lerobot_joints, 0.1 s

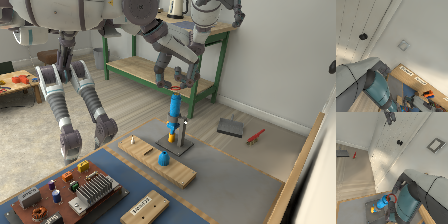R joints 145 33 -102 99 103 -49 4, 767 41 204, 0 0 -100, 50 86 0, 13, tips 25 34 134, 26 79 136, 9 55 81. L joints 77 61 2 126 77 -81 104, 667 301 401, 36 -84 -40, -83 -48 27, 119, tips 21 14 152, 30 -130 154, 6 -130 154. Torso joints 288. Camera 1217 -395 488, -64 58 -50, 64 77 8
{"right_j1.pos": 145.1, "right_j2.pos": 33.4, "right_j3.pos": -102.4, "right_j4.pos": 98.7, "right_j5.pos": 102.8, "right_j6.pos": -49.4, "right_j7.pos": 4.3, "right_grip.pos": 11, "right_thumb_x.pos": 24.5, "right_thumb_y.pos": 33.5, "right_thumb_z.pos": 134.0, "right_index_x.pos": 26.0, "right_index_y.pos": 79.2, "right_index_z.pos": 135.6, "right_middle_x.pos": 9.0, "right_middle_y.pos": 54.9, "right_middle_z.pos": 81.3, "left_j1.pos": 76.5, "left_j2.pos": 61.2, "left_j3.pos": 1.8, "left_j4.pos": 125.8, "left_j5.pos": 77.3, "left_j6.pos": -81.4, "left_j7.pos": 104.0, "left_grip.pos": 100, "left_thumb_x.pos": 21.4, "left_thumb_y.pos": 13.5, "left_thumb_z.pos": 151.9, "left_index_x.pos": 29.9, "left_index_y.pos": -129.6, "left_index_z.pos": 153.6, "left_middle_x.pos": 5.8, "left_middle_y.pos": -130.1, "left_middle_z.pos": 154.5, "t1.pos": 288.5}

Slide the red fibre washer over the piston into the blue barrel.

{"right_j1.pos": 144.3, "right_j2.pos": 33.2, "right_j3.pos": -101.8, "right_j4.pos": 97.7, "right_j5.pos": 104.6, "right_j6.pos": -50.1, "right_j7.pos": 3.5, "right_grip.pos": 0, "right_thumb_x.pos": 24.6, "right_thumb_y.pos": 36.2, "right_thumb_z.pos": 132.3, "right_index_x.pos": 27.0, "right_index_y.pos": 76.0, "right_index_z.pos": 134.3, "right_middle_x.pos": 9.0, "right_middle_y.pos": 54.3, "right_middle_z.pos": 81.7, "left_j1.pos": 76.5, "left_j2.pos": 61.2, "left_j3.pos": 1.8, "left_j4.pos": 125.8, "left_j5.pos": 77.3, "left_j6.pos": -81.4, "left_j7.pos": 103.9, "left_grip.pos": 100, "left_thumb_x.pos": 21.3, "left_thumb_y.pos": 13.5, "left_thumb_z.pos": 151.9, "left_index_x.pos": 29.9, "left_index_y.pos": -129.6, "left_index_z.pos": 153.6, "left_middle_x.pos": 5.8, "left_middle_y.pos": -130.1, "left_middle_z.pos": 154.5, "t1.pos": 288.5}
